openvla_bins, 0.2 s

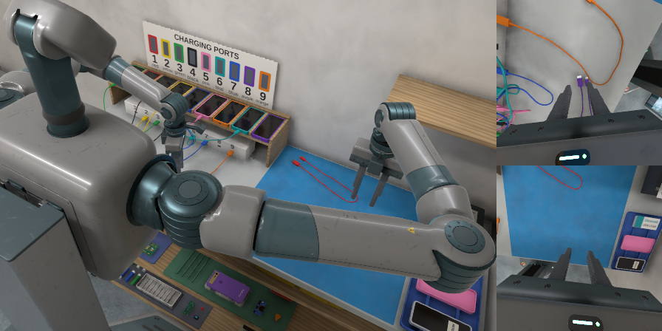R 308 84 1027, -6 73 68, 88 36 -31, 40. L -241 15 1327, -7 73 68, -3 68 -73, 40. Base. Camera 1839, 6 -73 -68

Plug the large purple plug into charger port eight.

128 128 128 128 128 128 79 126 129 129 127 139 117 61 128 128 128
